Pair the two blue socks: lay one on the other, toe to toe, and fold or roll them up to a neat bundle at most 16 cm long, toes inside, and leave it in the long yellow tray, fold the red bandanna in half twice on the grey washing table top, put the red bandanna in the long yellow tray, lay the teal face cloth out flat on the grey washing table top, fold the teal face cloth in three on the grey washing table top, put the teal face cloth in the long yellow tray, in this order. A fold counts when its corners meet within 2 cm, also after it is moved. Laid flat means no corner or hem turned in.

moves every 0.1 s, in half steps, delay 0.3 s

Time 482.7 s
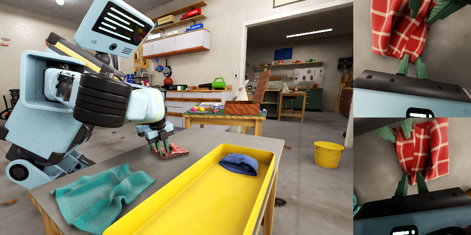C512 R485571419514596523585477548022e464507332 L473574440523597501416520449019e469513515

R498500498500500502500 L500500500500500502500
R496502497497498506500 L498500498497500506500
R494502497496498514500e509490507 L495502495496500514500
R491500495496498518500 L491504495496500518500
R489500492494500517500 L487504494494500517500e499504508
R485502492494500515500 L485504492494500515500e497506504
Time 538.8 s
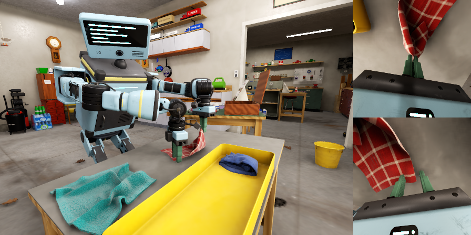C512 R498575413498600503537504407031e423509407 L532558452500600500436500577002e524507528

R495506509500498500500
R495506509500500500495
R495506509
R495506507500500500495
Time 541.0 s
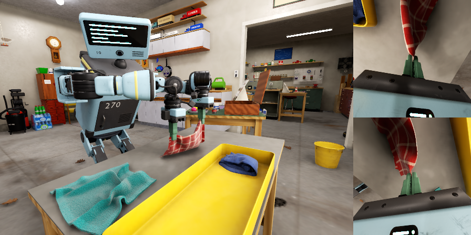C512 R495551413499600500561500420002e419496402 L530546453501600500427501568002e525502529

R503460478493478493500 L503472496493492491500
R502476488495486495500 L503484496495494495500e503488506
R503488494 L502492498e502492502
R503496496498498498500 L502496500500498498500e500492498
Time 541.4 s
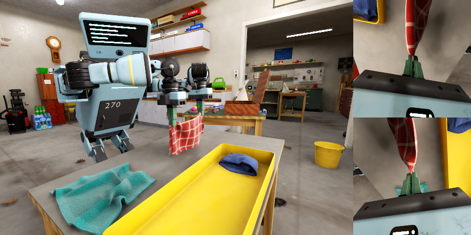C512 R495537407505600496577494436002e417489400 L529536452506600496421507561002e525498529

R500498498
hold
hold
L500502500
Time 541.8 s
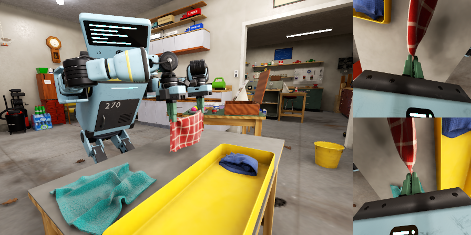C512 R496533405508600494581490442002e416487399 L530534452509599494420510559002e526496530

hold
hold
hold
hold
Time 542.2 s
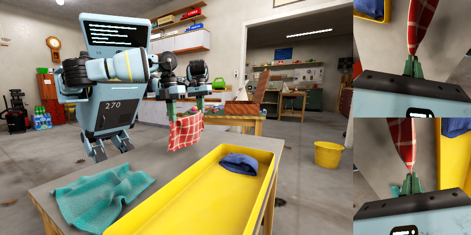C512 R496533405508600494581490442002e415487399 L530534452509599494420511559002e526496530

hold
hold
hold
hold
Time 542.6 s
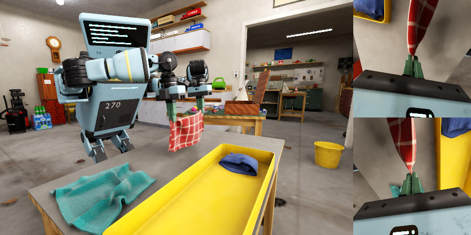C512 R496533405508600494581490442002e415487399 L529534452509599494420511559002e526496530

hold
hold
hold
R498500498 L502500502
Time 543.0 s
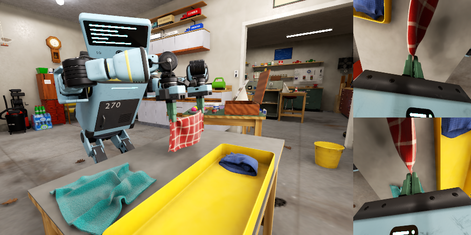C512 R496533405508600494581490442002e415487399 L529534452509599494420511559002e526496530

R497500495 L503500505
R497500495 L503500505
R497500495 L503500505
R497500495 L503500505
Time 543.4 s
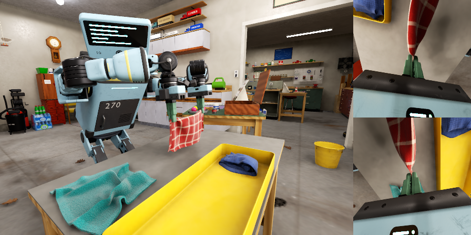C512 R495533405508600494581490442002e415487399 L530534452509599494420511559002e526496530

R497500495 L503500505
R497500495 L503500505
R497500495 L503500505
R497500495 L503500505
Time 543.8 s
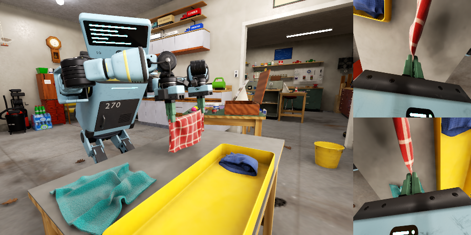C512 R495533404508600494581490442002e414488398 L530534453509599494420511559002e526496531

R497500495 L503500505
R500500500 L500500500500500500500
hold
hold
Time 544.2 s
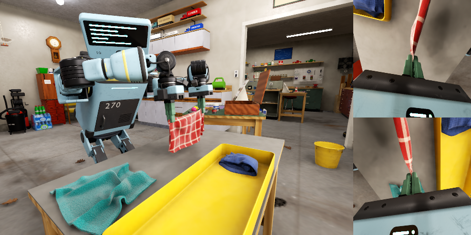C512 R494533403508600494581490442002e414488398 L531534454509599494420511559002e526496532

hold
hold
hold
hold
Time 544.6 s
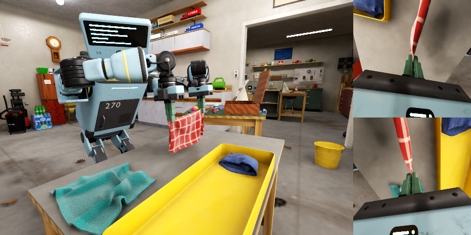C512 R494533403508600494581490442002e414488398 L531534454508599494420510559002e526497532

hold
L500500500
hold
hold
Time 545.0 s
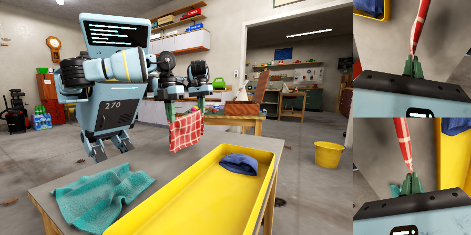C512 R494533403508600494581490442002e414488398 L531534454508599494420511559002e526497532

R507504495497500495500 L507502495497500495500
R514508488491500489500 L514508490491500489500
R521514481485500480500 L523514481487500480500
R528518474480500471500 L530518472480500471500
R530520470476500468500 L530520472478500469500
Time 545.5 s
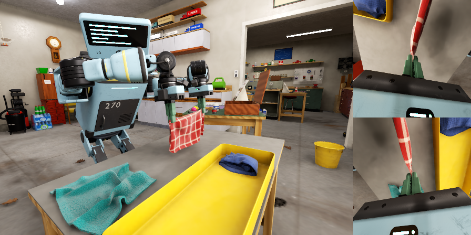C512 R495533403510599492580487442002e414488398 L532534453511599492420513559002e526497532

R524520473478500471500 L526522475478500471500
R512524486483500475500 L514526484481500475500
R499532496486500482500 L501532496486500482500
R483540508491500491500 L484540510491500489500
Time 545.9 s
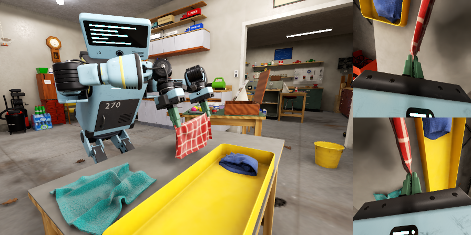C512 R501537397530593478575463445002e410491395 L537538447530593478425537555002e527499534

R469546520e476516486 L471546522
R455546530498500498500e468514483 L457548532
R446546539 L448546539e503518525
R442548542498500498500 L446548543498500498500
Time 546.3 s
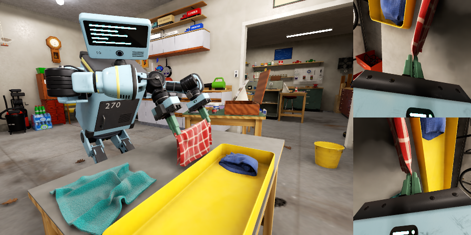C512 R500545397540587471570450449002e405495391 L536546447541586470430551551002e528504538

R442550542497500495500 L445550545497500495500
R442554542495500495500 L443554545497500494500
R444550541495500493500 L446550541495498491500
R444546539495500493500 L448546541495498491500
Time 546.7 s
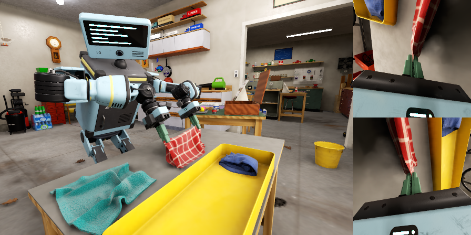C512 R488555406542585470569448450002e398499388 L525556456542585469431552551002e528509544

R444542539495500493500 L448542541495500493500
R449536535495500493500e484524498 L450538537497500494500e495526507
R451532534495500495500 L455534536497500494500e492524501
R458524528 L461526531e494522503
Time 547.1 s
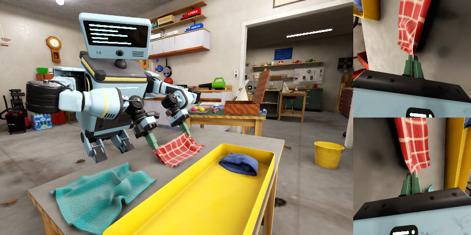C512 R476565414547582467566442452002e391507386 L513566465547581466434558548002e527517548

R464518523498502500500 L466518528498500498500e494518501
R475514517 L475512519
R484508510498500500500 L486508512
R492504503 L493504507
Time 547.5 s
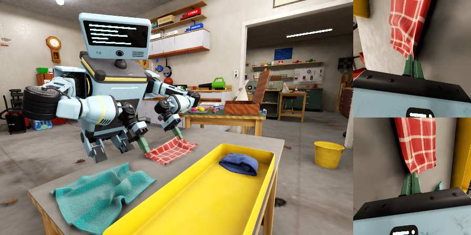C512 R466572422550579465564439454002e388511386 L503573472549579463436562547002e526523550

R496502499 L497502504
hold
hold
R500498498500500502510 L502498500502498500510
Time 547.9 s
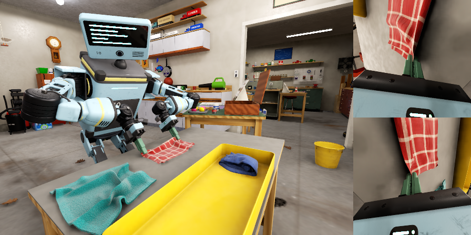C512 R463573424550579464564438454002e387514386 L500574474550578463437562546002e525525550

R498498500500500502512 L500498500502498500512
R498496502 L496498501
R493498507503500505500 L491498505503502505503
R488500512509500511500 L484500510509502511500
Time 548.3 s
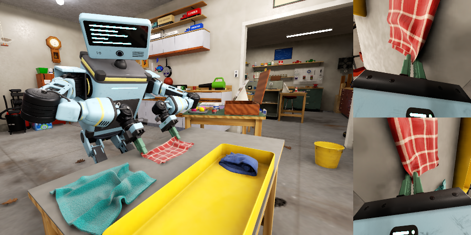C512 R463573424550579464564438454013e387514386 L500574474550578464436562546013e525525550

R482502516513500520500 L478502513516500518500
R475496519518500527500 L473498516520500527500
R473488518522500531497 L473490518524500532497
R484472512522500531509 L484472514524500532500
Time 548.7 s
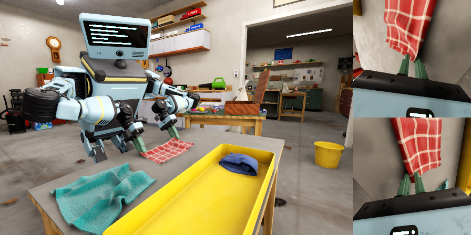C512 R461573426545583467567444451014e387513386 L497574476545583467433556549016e525525550

R497456504522502529497 L495456503522500529496
R517448492520502527500 L514448486518500527500
R535450483519500525500 L526450471519500525500
R550454475519500523500e539466511 L536454461517500523500e504464470
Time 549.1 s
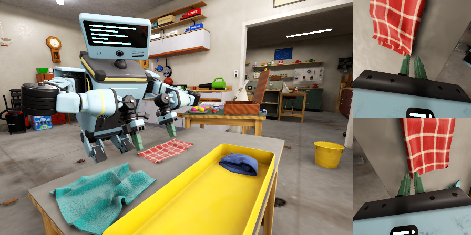C512 R456568429525595481577469444013e388508385 L493570479525595482423531556008e526522549

R552460473517500523491 L540460457515500520492
R541470480512500516500 L531470466512500516500
R524484487507500509500 L519482480507500511500
R511492493 L509490491503500505500
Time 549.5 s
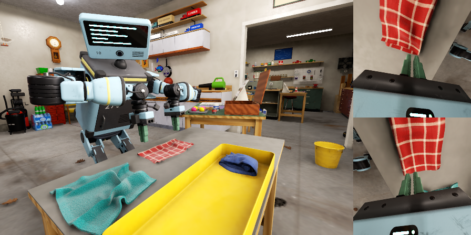C512 R465558424507600495580492441002e394501387 L499559472508600495420509559002e528515545

R504496499500500502500 L505496497
L502500498
R500500498500500500500 L502500500500500500500
L500500500
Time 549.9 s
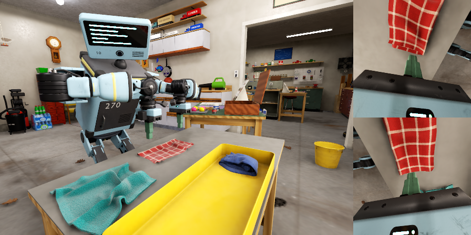C512 R469554422500600500581500441000e400499389 L503556469500600500419500559000e527512541

hold
R502502500 L500502498
R508506497 L503506490
R517514494 L507514479
R532524490 L513524463
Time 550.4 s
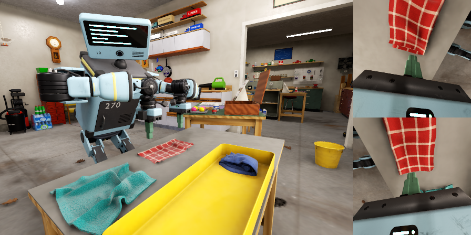C512 R469554422500600500581500441000e400499389 L503555468500600500419500559000e527512540

R544532488 L519532448
R550536487 L522536441
R551540485 L523538439
R546538486 L520538442
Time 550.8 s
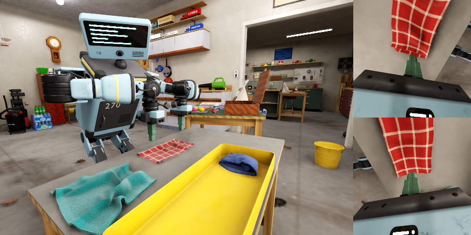C512 R473557421500600500581500441000e403500391 L505558464500600500419500559000e526513537

R540536487 L517536450
R529532492e522510517 L511532465
R515530496 L507530481
R506528499 L503528492
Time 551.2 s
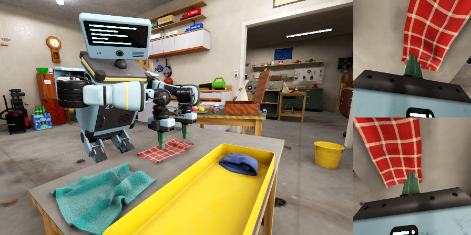C512 R484566418499600500581501441000e411505396 L510567451500600501419500559000e522516526

R502526500 L500524500
R500518500 L500518500
R500510500 L502512500
L500506500
